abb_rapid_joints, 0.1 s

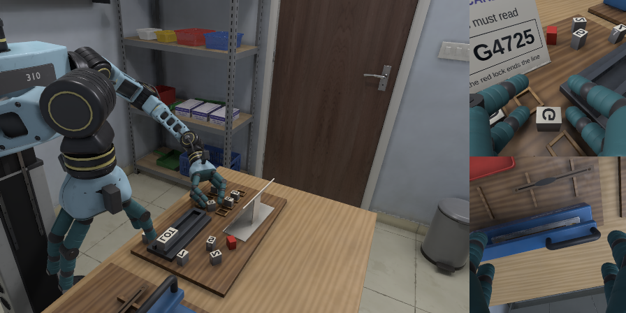R joints 92 23 -73 59 -98 107 137, 590 -171 281, 0 0 -100, 21 98 0, 112, tips 19 -66 131, 19 66 131, -19 66 131, -19 -66 131. L joints -25 58 -1 109 -78 22 -148, 477 290 57, 72 -52 -47, -58 -81 0, 38, tips 19 27 131, 19 -27 131, -19 -28 131, -19 27 131. Torso joints 713. Base. Camera 915 -397 623, -42 78 -46, 87 49 5
T_ROB_R: MoveAbsJ [92.4,22.9,-73.0,58.9,-97.6,106.5,137.1], vmax, fine, tool0;
T_ROB_R: g_MoveTo 111.7;
T_ROB_R: Set_thumb [18.6,-65.8,131.2];
T_ROB_R: Set_index [18.6,65.7,131.2];
T_ROB_R: Set_middle [-18.6,65.7,131.2];
T_ROB_R: Set_ring [-18.6,-65.7,131.2];
T_ROB_L: MoveAbsJ [-24.8,57.6,-1.3,108.7,-77.6,21.7,-147.6], vmax, fine, tool0;
T_ROB_L: g_MoveTo 37.7;
T_ROB_L: Set_thumb [18.6,26.8,131.3];
T_ROB_L: Set_index [18.6,-27.1,131.2];
T_ROB_L: Set_middle [-18.6,-27.7,131.4];
T_ROB_L: Set_ring [-18.6,27.3,131.2];
Set_torso [713.5];
Set_base [0.0,0.0,0.0];

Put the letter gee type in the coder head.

T_ROB_L: MoveAbsJ [-23.3,61.8,-4.3,109.5,-81.2,19.8,-140.6], vmax, fine, tool0;
T_ROB_L: g_MoveTo 38.2;
T_ROB_L: Set_thumb [18.6,26.8,131.4];
T_ROB_L: Set_index [18.6,-26.8,131.3];
T_ROB_L: Set_middle [-18.6,-28.2,131.5];
T_ROB_L: Set_ring [-18.6,27.5,131.5];
Set_base [-0.1,-0.1,0.0];
